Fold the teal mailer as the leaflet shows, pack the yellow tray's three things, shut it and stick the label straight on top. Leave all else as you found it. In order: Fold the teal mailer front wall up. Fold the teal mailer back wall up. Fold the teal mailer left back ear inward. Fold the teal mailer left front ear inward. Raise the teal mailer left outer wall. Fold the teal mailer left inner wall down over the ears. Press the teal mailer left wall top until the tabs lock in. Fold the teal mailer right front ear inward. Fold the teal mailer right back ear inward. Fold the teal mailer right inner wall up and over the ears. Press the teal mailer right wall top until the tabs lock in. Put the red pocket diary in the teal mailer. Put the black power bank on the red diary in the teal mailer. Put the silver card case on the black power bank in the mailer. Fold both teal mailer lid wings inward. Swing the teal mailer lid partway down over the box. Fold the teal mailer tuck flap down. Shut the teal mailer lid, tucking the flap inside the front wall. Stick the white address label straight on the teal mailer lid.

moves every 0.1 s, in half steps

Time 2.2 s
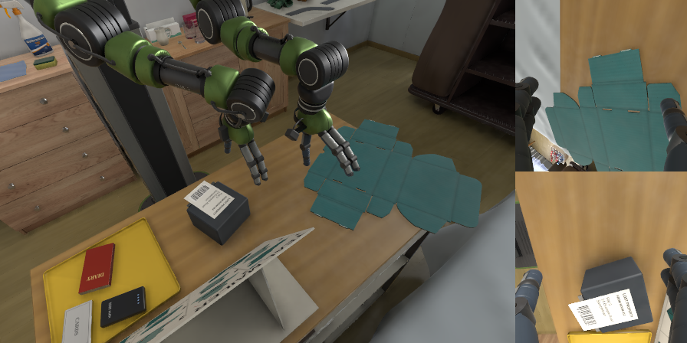C547 R481622371500600500563500422126t500425646i512574647m488574647e415543389 L533618361530588463445548569126t500575645i512426647m488426647e472555437

R496498502 L496498502
B501503501
B505512504
L500498502 B511525508
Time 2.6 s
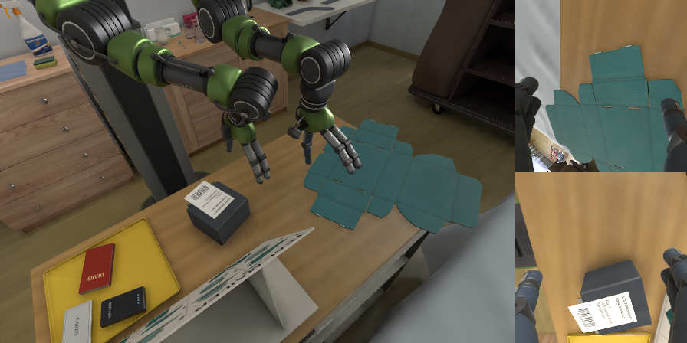C547 R484621372500600500563500423126t500425646i512574647m488574647e417542390 L536617362530588463445548568126t500575645i512426647m488426647e474555438

B516537512
B519546515
B522553517
B524557518
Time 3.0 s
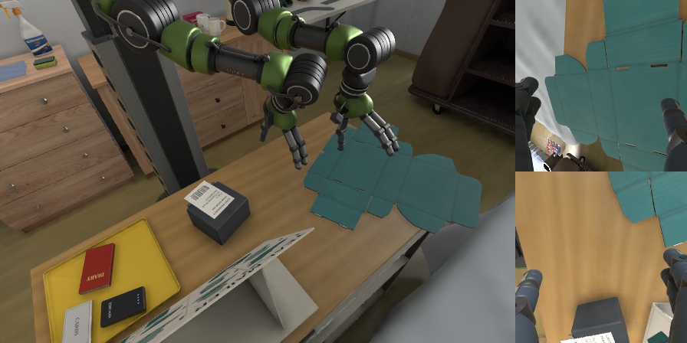C547 R511622384500600500567500426126t500425646i512574647m488574647e440542397 L563618376531588465441547566126t500575645i512426647m488426647e494554448

B524558519
B523555518
B521550516
B517542514
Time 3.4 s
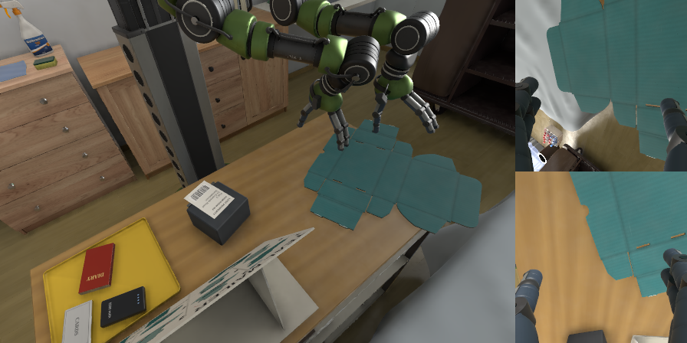C547 R539622398499600500570500429126t500425646i512574647m488574647e468543408 L591618393533588466438548562126t500575645i512426647m488426647e519555461

B513532511
B509521507
L490494497
hold
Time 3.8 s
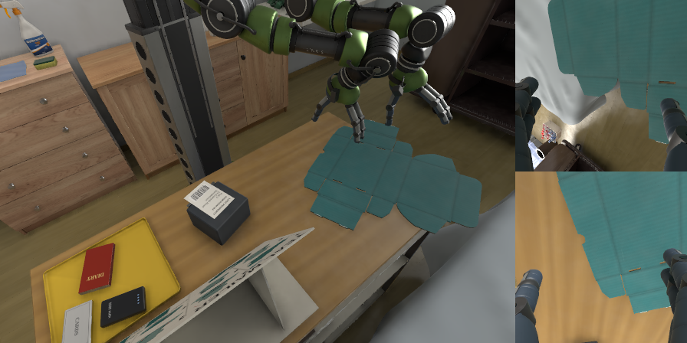C547 R548622403499600500572500430126t500425646i512574647m488574647e479543413 L601618399534588466437547561126t500575645i512426647m488426647e530555468

hold
hold
hold
hold
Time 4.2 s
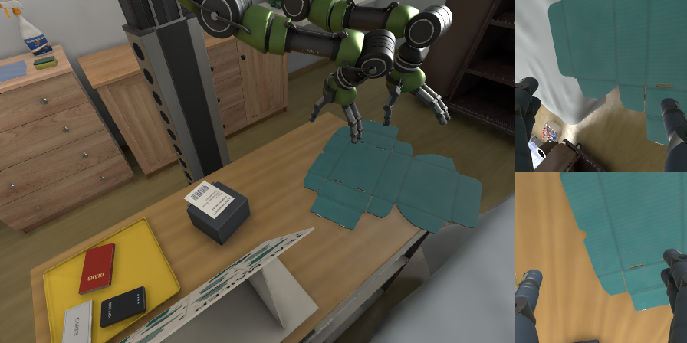C547 R546622402500600500572500430126t500425646i512574647m488574647e479542413 L599617399534588467437547562126t500575645i512426647m488426647e529555467

hold
hold
hold
hold
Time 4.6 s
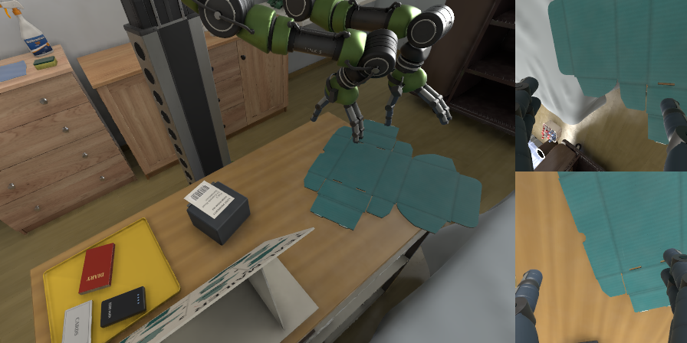C547 R547622403500600500572500430126t500425646i512574647m488574647e479542413 L600618399534588467437548561126t500575645i512426647m488426647e530555467

hold
hold
hold
R516512501495480482500t500504500i500496500m500496500 L505496510494510500500t500496500i500504500m500504500
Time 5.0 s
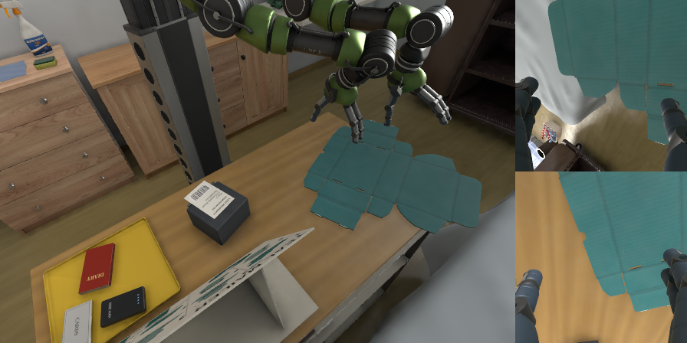C547 R547622403500600500572500430126t500425646i512574647m488574647e479542413 L600618399534588467437548562126t500575645i512426647m488426647e530555467

R536526503489460463500t500512500i500488500m500488500 L508492521488520499500t500488500i500512500m500512500
R548534504484442449500 L512488529482526499500t500488500i500512500m500512500
R550530506482436446500t500511499i500490499m500490499 L511486533480528498500t500489500i500511500m500511500
R546524508480432448500t500511499i500490499m500490499 L513484535480528496500t500489500i500511500m500511500
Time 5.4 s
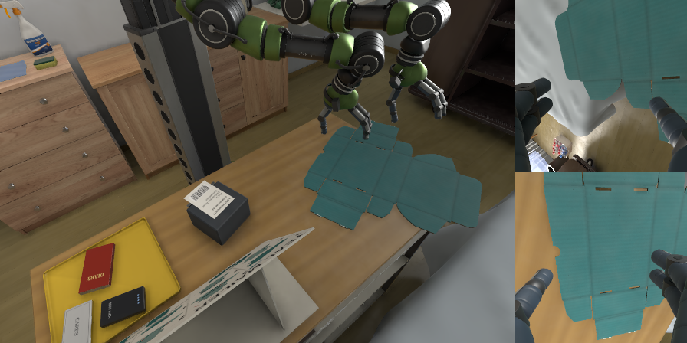C547 R556627403527596496586474457104t500439646i512560647m488560647e474549417 L602616403529584454446554565104t500561646i512440647m488440647e529558473

R541518509478430452500t500511500i500489500m500489500 L511484535482530497500t500489500i500511500m500511500
R535512513475428456500t500512500i500488500m500488500 L509484535482530495500t500489500i500511500m500511500
R527506514473426460500t500513500i500487500m500487500 L507482537484530495500t500489500i500511500m500511500
R519500518471426464500t500512500i500488500m500488500 L505482539485528493500t500489500i500511500m500511500
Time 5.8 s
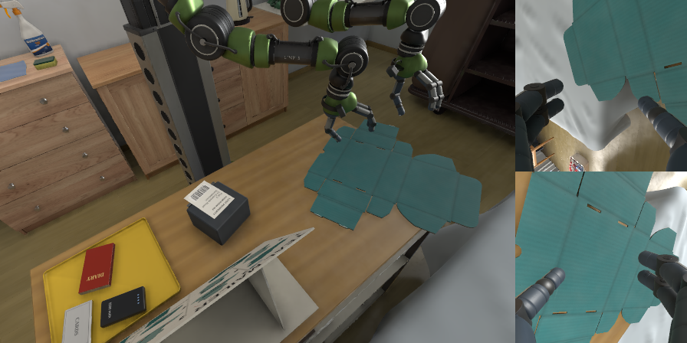C547 R563629405551586500586449499075t500454645i512546646m488546646e466557421 L604613409521578441459562567077t500548646i512453647m488453647e528562479

R513494519468424467500t500512500i500488500m500488500 L501480540485528491500t500489500i500511500m500511500
R504490522466424471500t500512500i500488500m500488500 L501480540485528491500t500498500i500502500m500502500
R498488522464426475500t500503500i500497500m500497500 L499480542485528491500t500486498i500511499m500511499
R490486521460426477500t500514497i500489498m500489498 L497478542487528489500t500499500i500501500m500501500
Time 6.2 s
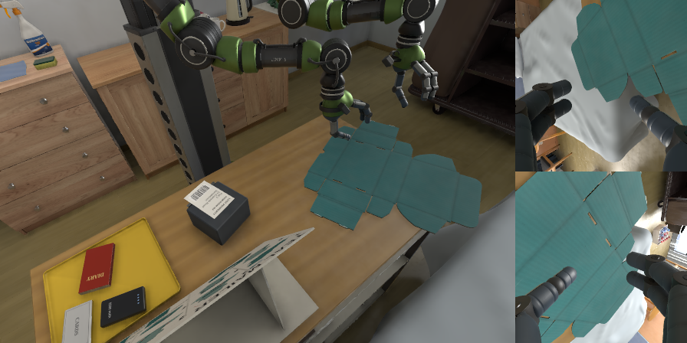C547 R564628409562578510567440544054t500464645i512535647m488535647e457564425 L604610415515571432473570567057t500537645i512463647m488463647e527565485

R486484519457426481500t500502500i500499500m500499500 L495478544487528489500t500486497i500511498m500511498
R478480518453428484500t500514497i500489498m500489498 L492478546489526487500t500502500i500501500m500501500
R475478518451430486500t500498501i500499501m500499501 L490478547489526487500i500500501m500500501
R469476516449430490500t500508499i500493500m500493500 L488478547489526485500t500505501i500497501m500497501
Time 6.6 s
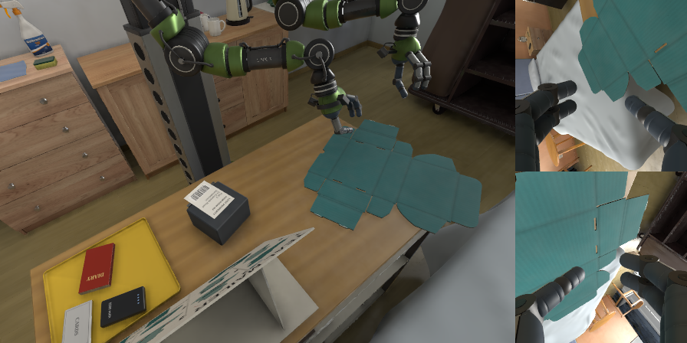C547 R562625412564575516540450577037t500474644i512528645m488528645e447570428 L604607422509566426487575565052t500535645i512466646m488466646e524568491

R465476511446432492500t500495502i500503501m500503501 L488478547489528485500
R461472507444434496500t500496501 L486478549491528485500
R458470505440436497500 L486478549491526483500
R456466501438440499500 L484478549491526483500
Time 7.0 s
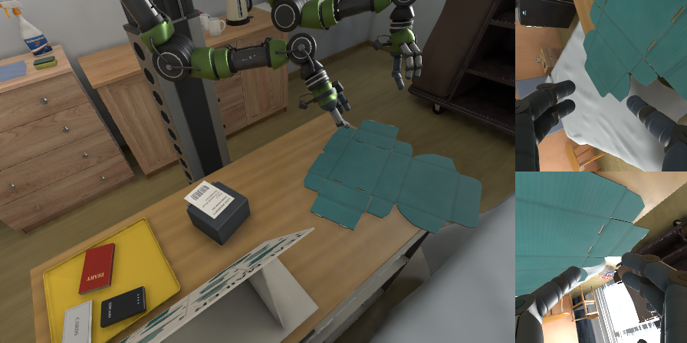C547 R555620413559579515500482598044t500469645i512530646m488530646e437574430 L602603431502561421506579561055t500537645i512464647m488464647e521570496

R454464496436442501500 L482480551493526483500
R452460492434444503500 L480480551493526481500
R451454488431448505500 L478480550495526482500
R449448486429450504500 L478480550495526482500
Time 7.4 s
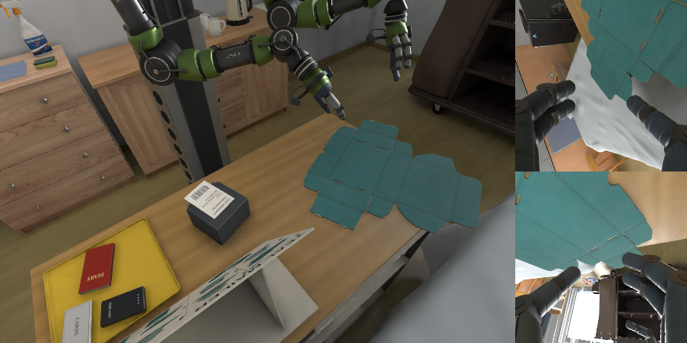C547 R548614412555584502469519593045t500469645i512531646m488531646e427577432 L599600439496558419523580556055t500537645i512464647m488464647e517573501

R447442484427454504500 L476480552497526482500
R447436480425456506500 L476480552498524480500
R446430478423460506500 L476482552498524480500
R446424478421462508500 L476482552498524480500
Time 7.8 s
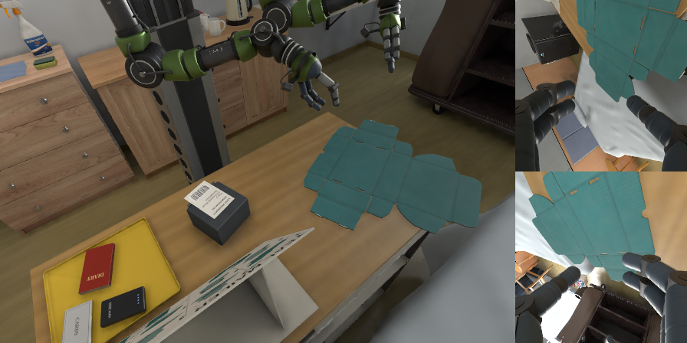C547 R539603408554582479447552566045t500469645i512531646m488531646e415579433 L595597448491558419539577550055t500537645i512464647m488464647e513575504

R448424478425466506500 L476484548498524480500
R463444483446476504500 L481488535499516486500
R479470490470488502500
hold
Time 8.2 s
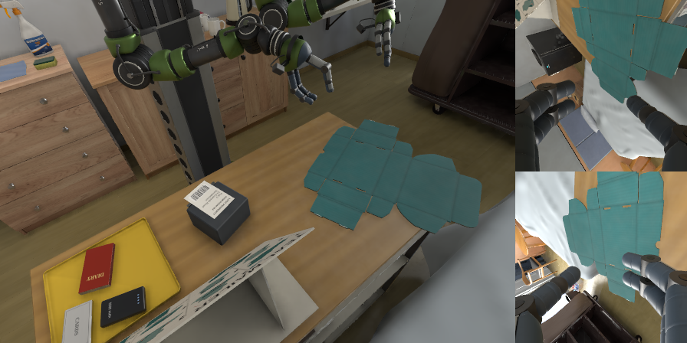C547 R534595405556575464438567542045t500469645i512531646m488531646e407579433 L592595453488558419549574546055t500537645i512464647m488464647e509576507

hold
hold
hold
hold
hold
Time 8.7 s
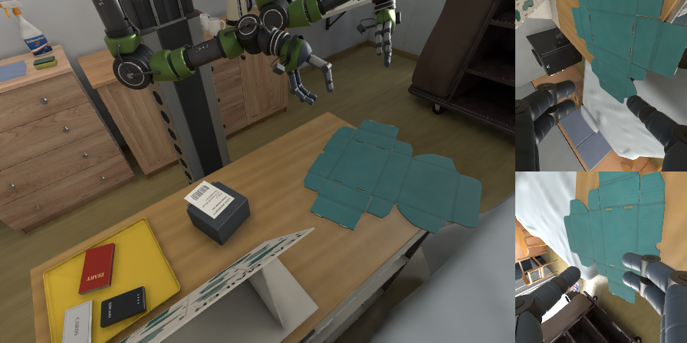C547 R534595405556574463438567541045t500469645i512531646m488531646e406579433 L593596453488558419549574546055t500537645i512464647m488464647e509576507

R494498502 L494496502
L494496502
R494498500 L494496500
R496498500
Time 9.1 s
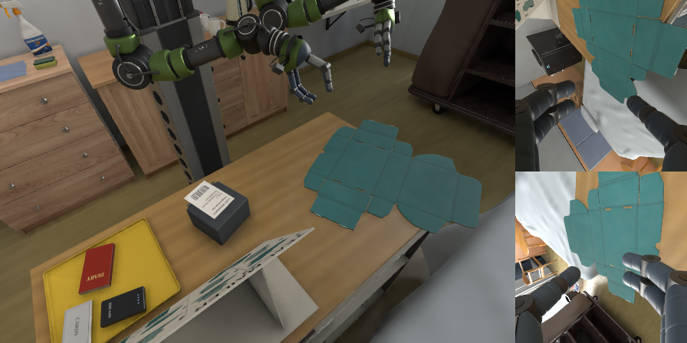C547 R534594405556574463438567541045t500469645i512531646m488531646e406579433 L592595453488558419549574546055t500537645i512464647m488464647e509576507

hold
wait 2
R498502500 L498502502
R498512500e502514500 L498512502e502514500
R496526500e502528500 L496526500e502528500
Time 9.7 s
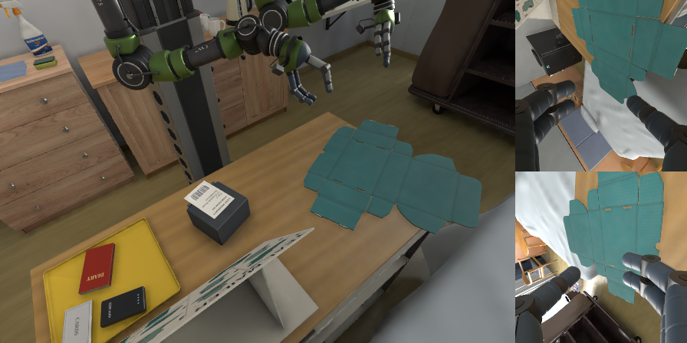C547 R534596405556574463438567541045t500469645i512531646m488531646e406580433 L592596453488558419549574546055t500537645i512464647m488464647e509576507

R496542500e502544500 L496540500e502544500
R496554500e500552500 L496552500e500552500
R498566500e500556500 L498564500e498556500
R498562500e500556500 L498562500e498556500
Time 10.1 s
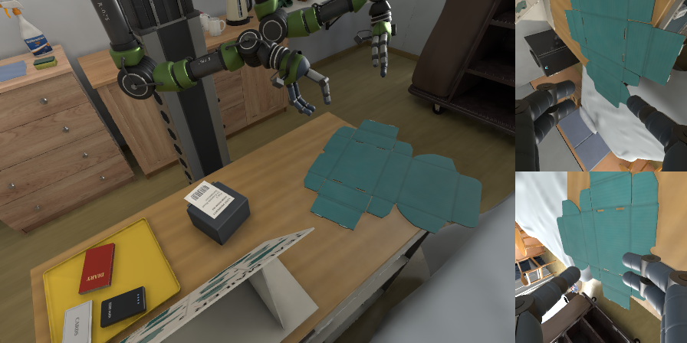C547 R533605405556574463438567541045t500469645i512531646m488531646e406588433 L592606453488558419549574546055t500537645i512464647m488464647e509584507

R498558502e500554500 L498558500e500554500
R498552502e500554500 L498552500e500554500
R496554502e502554500 L496552500e500554500
R496554500e502554500 L496552500e500554500
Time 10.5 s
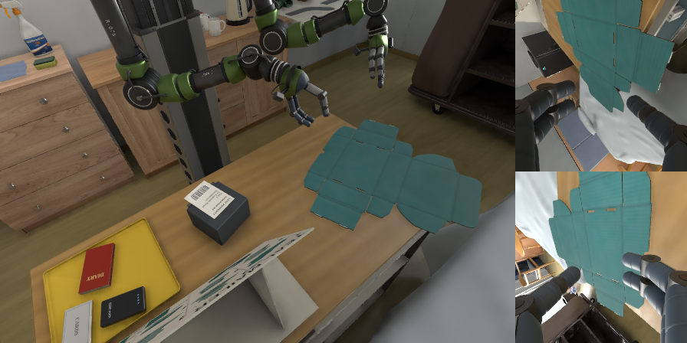C547 R533614405556574463438567541045t500469645i512531646m488531646e406597433 L592615453488558419549574546055t500537645i512464647m488464647e509593507

R498550500e502554500 L496550500e502554500
R498550500e502554500 L498550500e502554500
R498550500e502554500 L498552500e502554500
R498552500e502554500 L498552500e502554500
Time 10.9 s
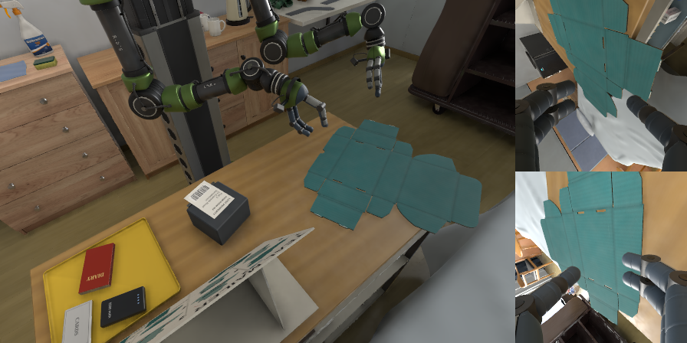C547 R533622405556574463438567541045t500469645i512531646m488531646e406606433 L592623453488558419549574546055t500537645i512464647m488464647e509602507

R498554500e500554500 L498552502e502554500
R498554500e500554500 L498552502e502554500
R496552500e500554500 L498550502e502554500
R496552500e500554500 L498550500e502554500
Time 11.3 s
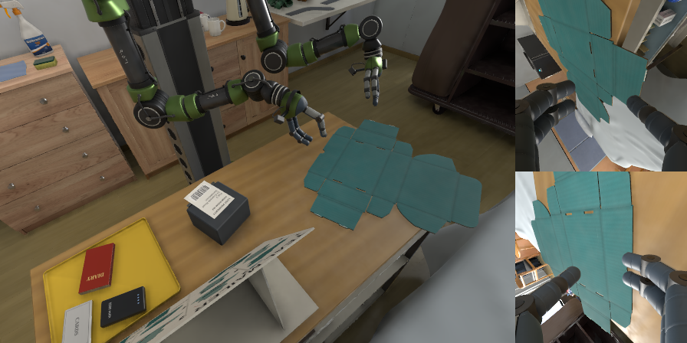C547 R533632405556574463438567541045t500469645i512531646m488531646e406615433 L592633453488558419549574546055t500537645i512464647m488464647e509611507

R496550502e502554500 L498548500e502554500
R498542502e504554500 L496542500e504554498
R498532502e504546500 L496532500e504544498
hold
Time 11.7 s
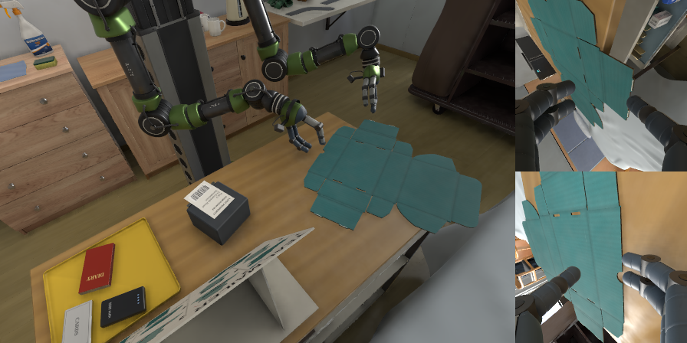C547 R533639405556574463438567541045t500469645i512531646m488531646e406623433 L592640453488558419549574546055t500537645i512464647m488464647e509620507

L498506500
hold
hold
R502510498 L496520500
R506520498 L494538500
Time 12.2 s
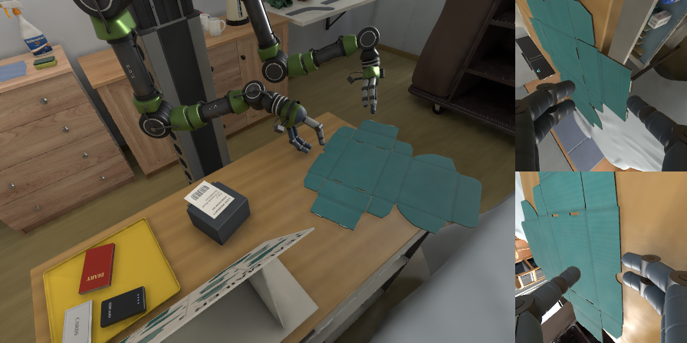C547 R533640405556574463438567541045t500469645i512531646m488531646e406625433 L592641453488558419549574546055t500537645i512464647m488464647e509621507

R508528497500498500500 L492554499
R508528499 L492554495500500498500
R506522498 L485540485
L476524470
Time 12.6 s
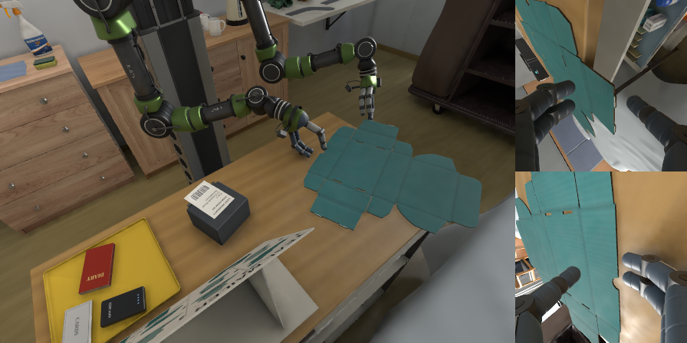C547 R535644405556574464438567540045t500469645i512531646m488531646e407625433 L591649452488558419549574546055t500537645i512464647m488464647e506622507

L469510459
L467500455
L475476466
R498500500 L485450481
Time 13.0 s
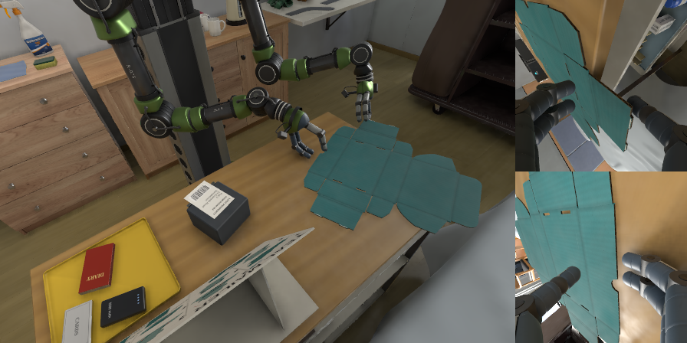C547 R536645405556574464438567540045t500469645i512531646m488531646e407625433 L587651446489558419549574546055t500537645i512464647m488464647e503623506

R502502498 L494430494
R506502494 L498422500
R517502489 L498432502
R527502482 L498450502
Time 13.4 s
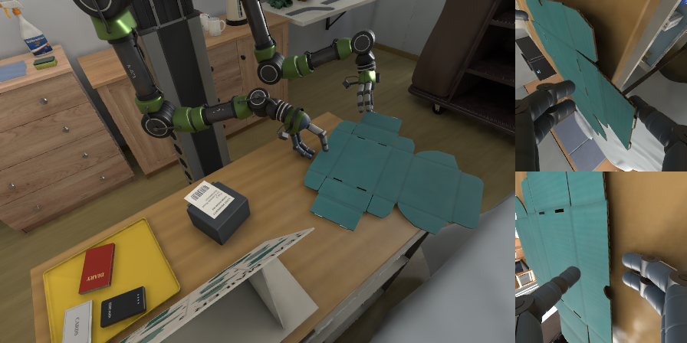C547 R537645404556574464438567540045t500469645i512531646m488531646e408625433 L586639445489558419550574546056t500537645i512464647m488464647e505622505

R538500473 L498470502
R545498469
R534498477
hold
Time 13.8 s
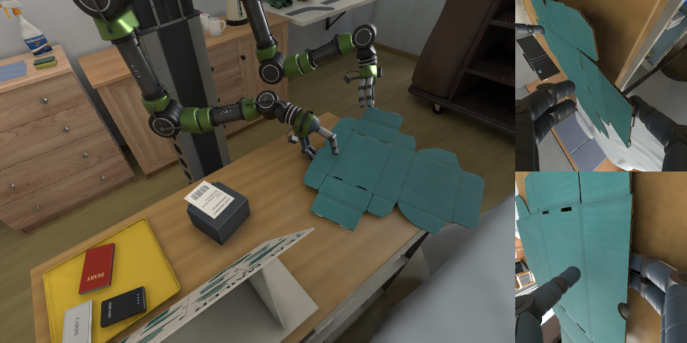C547 R544646400556574464437567540045t500469645i512531646m488531646e415624432 L586635445489558419549574546056t500537645i512464647m488464647e507622505

R504498496
hold
hold
R494498502t500505500i500495500m500495500
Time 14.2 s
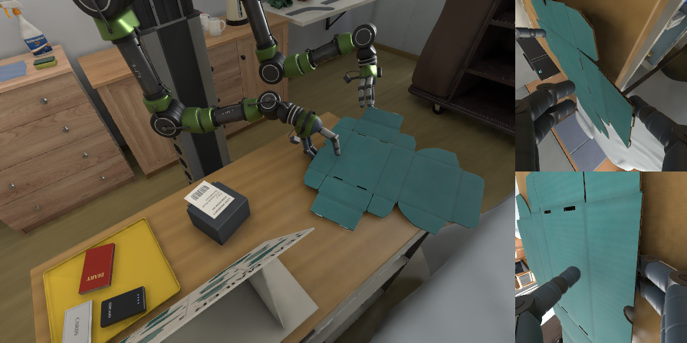C547 R544646399556574464438567540045t500469645i512531646m488531646e416624432 L586635445489558419549574546056t500537645i512464647m488464647e507622505

R492496503
R488494505498500498500
R487492507t500505500i500495500m500495500
R487492507t500505500i500496500m500496500
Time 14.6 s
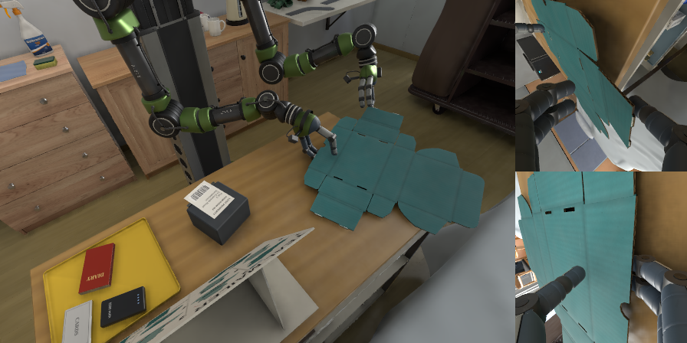C547 R543645400557574463438568540033t500475645i512525646m488525646e415624432 L586635445489558419549574546056t500537645i512464647m488464647e507622505

R487492507i500496500m500496500
R487492507498500498500t500505500i500496500m500496500
R487492507t500505500i500496500m500496500
R487490507i500496500m500496500 L498498500
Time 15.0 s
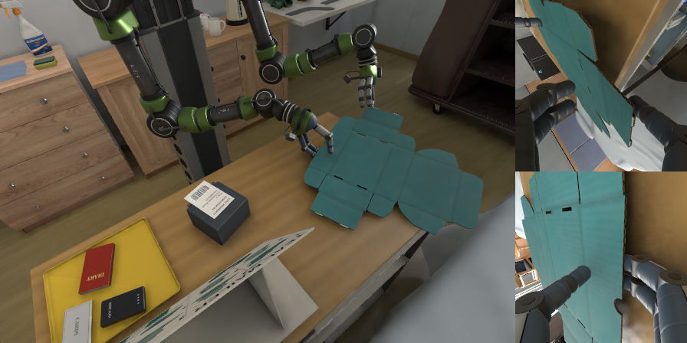C547 R542644401557573463438568539024t500480645i512521646m488521646e413625433 L586635445489558419549574546056t500537645i512464647m488464647e507622505

R490486505500500498500t500505500i500496500m500496500 L500498500498502502500
R496468502500500498500t500504500i500495500m500496500 L504502504496506504500
R500448498t500504500m500496500 L512508505491510507500
R506436496t500505500i500495500m500496500 L526512500491514507500
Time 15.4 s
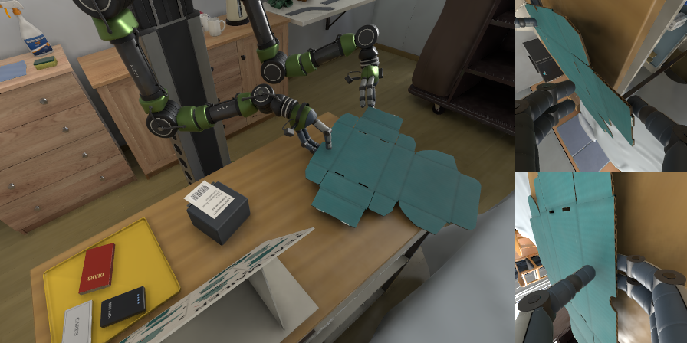C547 R541638401558572463439569539013t500486645i512516647m488516646e412625433 L587636446484555418549576542056t500537645i512464647m488464647e508621505

R506438494i500495500m500496500 L545514486489516507500
R506450494t500505500i500495500m500495500 L569514465492516505500
R506462494t500505500i500495500m500495500 L588514447494516506500
R506472494t500505500i500495500m500495500 L599514436494514504500
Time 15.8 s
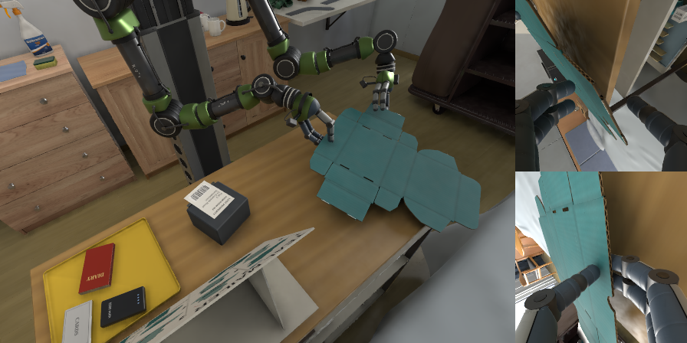C547 R542630400558572463439569539004t500491646i512511647m488512647e416624432 L599639440474550418549580533056t500537645i512464647m488464647e521617502

R504476496t500501500i500497500m500499500 L600514428496514504500
R502480496500500502500t500511495i500491496m500492497 L589514419496514502500
R500484498504500504500t500522487i500482491m500483492 L574514407498516502500
R500490498506500506500t500529480i500476486m500476487 L549512393498516500500
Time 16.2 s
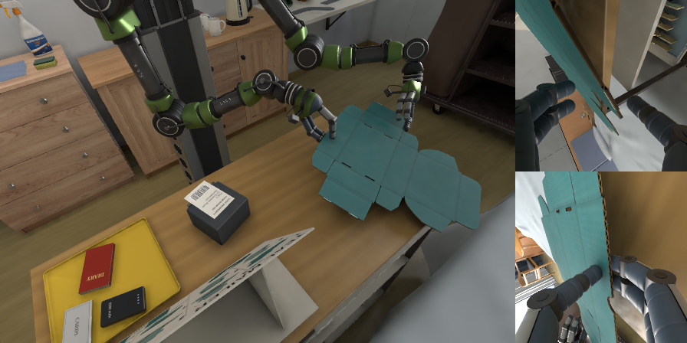C547 R543627400557574463438568540000t500494644i512509646m488510646e418624432 L613642426465547419550582526056t500537645i512464647m488464647e539605495

R498494498509500511500i500477487 L525510384498516500500
R496500500511500513500t500526483i500476487m500476487 L495508381498514496500
R494504502513500517500 L471504385496510494500
R494510504514500521500t500525484 L452502394497508492500
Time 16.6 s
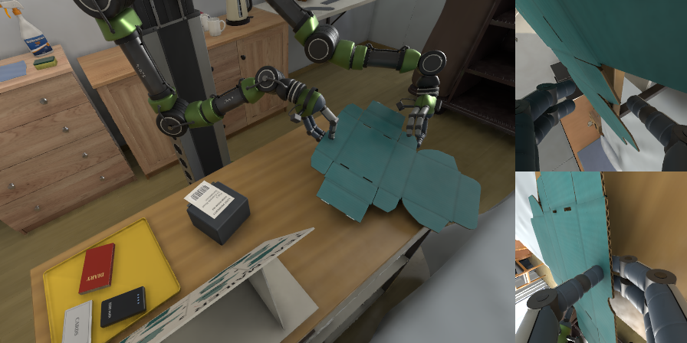C547 R543628400552579467434561543000t500495643i512509646m488509646e421624432 L614643409460546421553582521056t500537645i512464647m488464647e548594484

R494518504518498525500 L445502407493506489500
R494534502526498532500 L453502436489508485500
R496548500533498541500 L467502465485510481500
R498558500536498549500 L481500490482510478500
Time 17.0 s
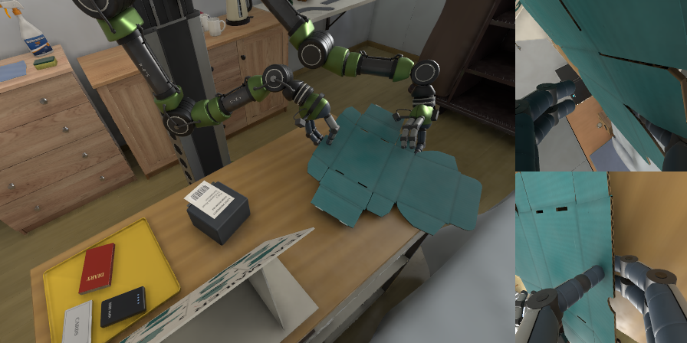C547 R542634400535592481424540551000t500495643i512510647m488510646e428622430 L606644396459545421561578513057t500538645i512464647m488464647e543597480

R500560498540498551500i500474486 L490500501482510478500
R506548496540496551500 L494500506485508483500
R509532493540496551500 L496498504489506489500
R513516489538494551500
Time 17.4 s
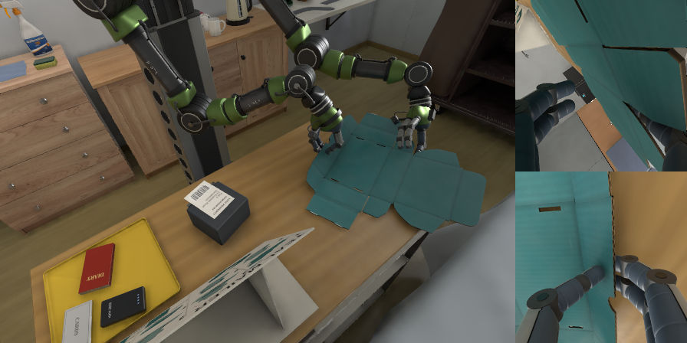C547 R543642400511599500417510555000t500495643i512511647m488510646e442618426 L605644397460543419568573505057t500538645i512464647m488464647e540601482

R515506487536494547500t500524485i500473485m500475486 Lt500498501
R511500491525496534500
Lt500498500
hold
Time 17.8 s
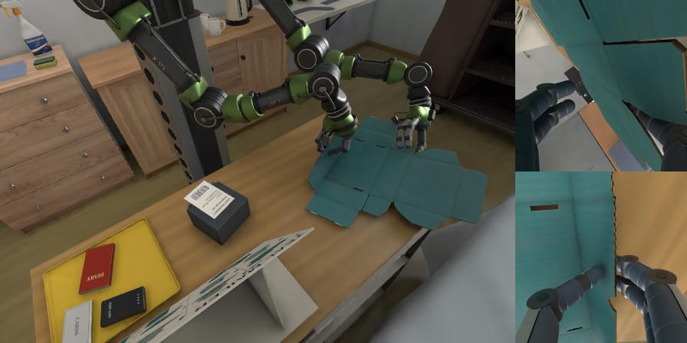C547 R545642399490598515417484553000t500495643i512511647m488511647e455610420 L606644397460542419569573503056t500537646i512464647m488464647e540601482

R496504500
hold
hold
R496508500500500498500t500512494i500485493m500486494
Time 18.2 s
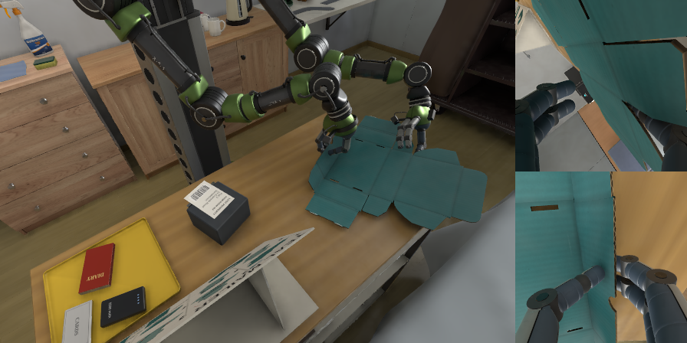C547 R545642399490598515417483553000t500495643i512511647m488511647e456610420 L605644397460542419569573503055t500537646i512464647m488464647e539601482

R494512502500500496500t500499500i500499500m500499500
R494514500500500494500t500498500i500501500m500501500
R496512500501500492500t500497500i500502499m500502499
R498510498499500490500t500496501i500502499m500502499
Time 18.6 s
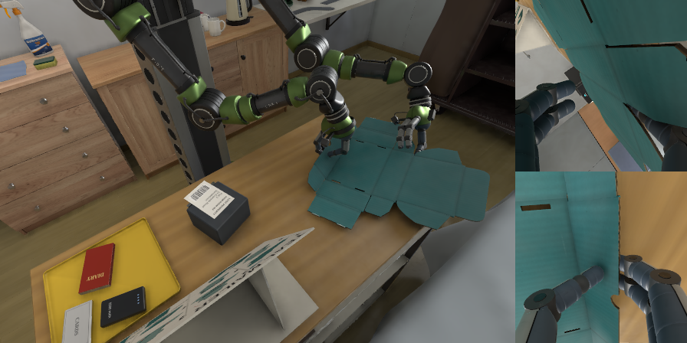C547 R545644399493599515416486553005t500494642i512516648m488516648e454611421 L606644397459542419569573503056t500537646i512464647m488464647e540601482

R498508500497500490500t500490502i500505499m500505499
R500508498497502492500t500477502i500513498m500513498 L496498502
R502506498497502492500t500466501i500523497m500523497
R502506498497502492500t500457498i500532496m500531496
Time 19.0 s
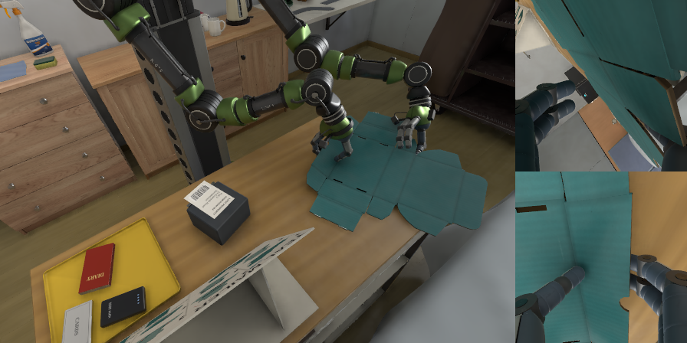C547 R545645398498599513416491553047t500467645i512531646m488532646e451613421 L605644397459542419569573503055t500537646i512464647m488464647e539601482

R502504496496500494500t500468499i500530499m500528499
R504504496496500494500t500483501i500519501m500518501
R506504494496500494500t500496502i500508502
R506504494i500501501m500502501 Lt500500499
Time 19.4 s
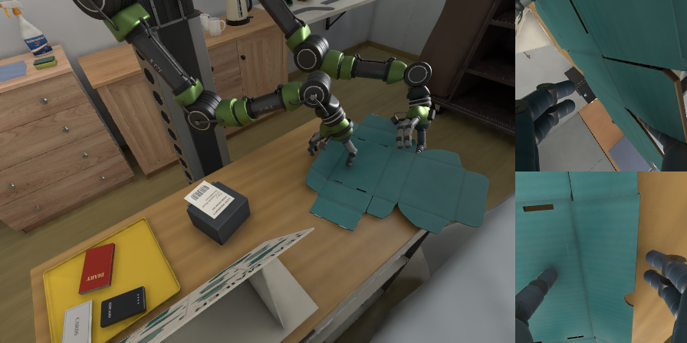C547 R546646398501599512416495554094t500444645i512555646m488555646e450614422 L605644397459542419569573503055t500536646i512464647m488464647e539601482

R509502493
R511502491498500498500t500501500
R511502491
R513502491
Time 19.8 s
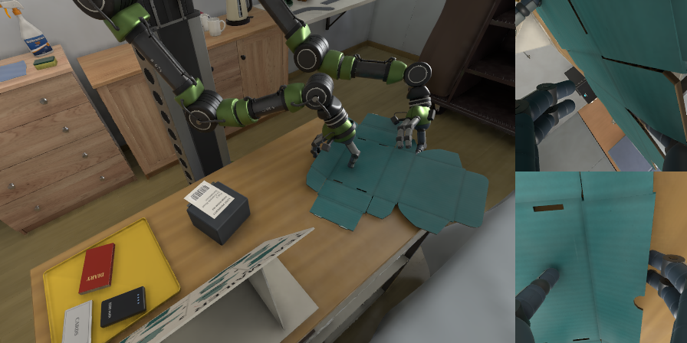C547 R548647396502599511416496554092t500445646i512555646m488554647e451613421 L605644397459542419569573503055t500537645i512464647m488464647e539601482

R513502491500500500500 L498498500500500498500
R511504491504500502500 L496498502496500494500t500500501
R509508491509500507500 L494498504491502487500
R505512490515498513500 L489500507485504481500t500500501
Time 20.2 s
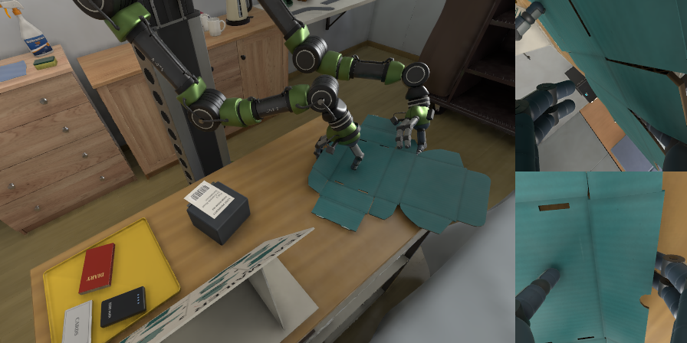C547 R551648395500599513416493553092t500446646i512555646m488555647e454611420 L605644397461541418572570501058t500539646i512464647m488464647e538602483

R503514492519498518500i500499500 L489500507482504475500
R500514496515498515500m500499500 L491500507486502479500t500497500
Rt500497500 Lt500495500
Rm500498500
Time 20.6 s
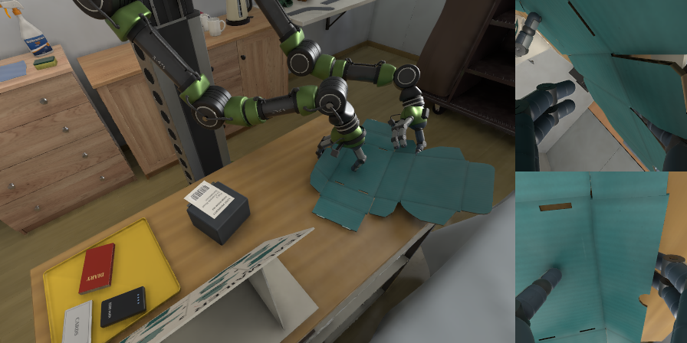C547 R551648394495598519416486552090t500448645i512555646m488555647e458608417 L604645398464539415578562495060t500541646i512464647m488464647e534606486

Rt500496500 Lt500493499
Rt500495500 Lt500493499
Lt500492499
Rt500494500i500498500m500498500
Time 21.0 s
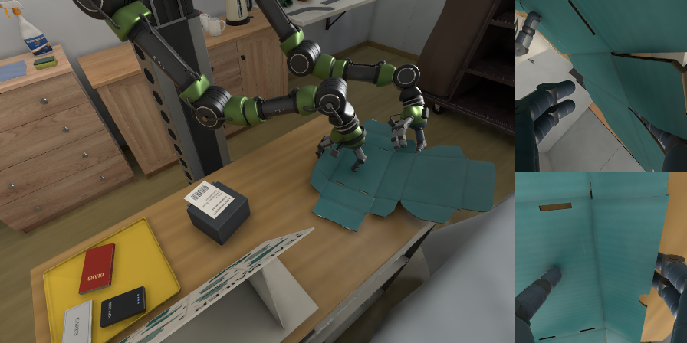C547 R551648394495598519416486552090t500448645i512555646m488555646e458608417 L604645398464539415578562495058t500539646i512464647m488464647e534606486

Lt500492499
R494514500t500493500i500498501
Rm500498500
Rt500492500 Lt500493499
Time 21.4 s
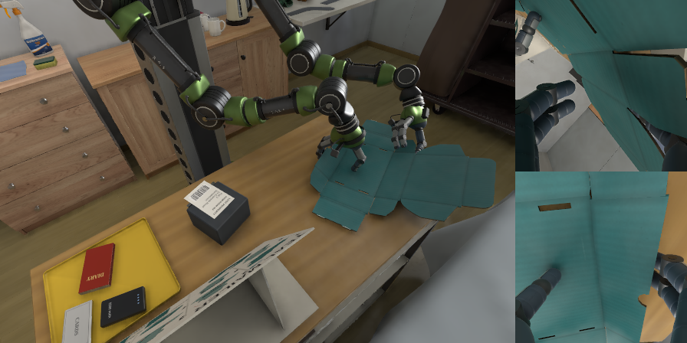C547 R551648394495598519416486552090t500447645i512554647m488554646e458608417 L604644398464539415578562495056t500538645i512464647m488464647e534606486

hold
Rt500492500i500499500 Lt500493499
R498514504506508504500t500492500 L496492500498502498500
R501514508508522505500t500491500 L494484500494502494500
